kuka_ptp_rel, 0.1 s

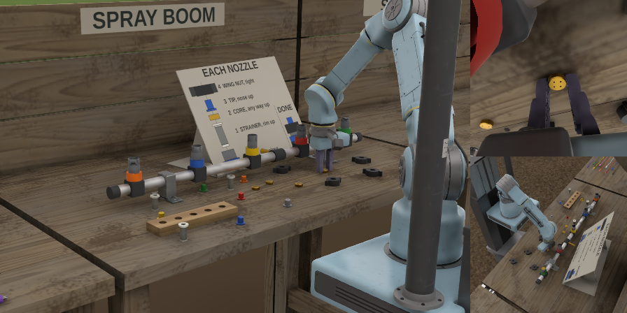R joints 44 40 34 108 -46 49 6, 518 -168 836, -1 -1 -100, -16 -99 1, 19. Torso joints 449. Base. Camera -745 1193 1375, 74 -62 -27, -64 -77 1

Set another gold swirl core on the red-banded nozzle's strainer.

PTP_REL {A1 0.29, A2 -0.72, A3 0.40, A4 -0.17, A5 0.44, A6 0.90, A7 -0.83}
GRIP(11.6)
